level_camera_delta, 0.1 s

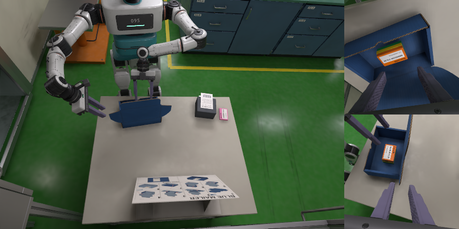R -259 860 499, 46 88 11, 23 0 -97, 32. L -73 953 647, 4 80 -60, 100 -5 0, 73. Base. Camera 1885, 8 86 50, 100 -9 0

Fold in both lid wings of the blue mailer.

R501500500500500500500 L538466495510533493486 B500500500
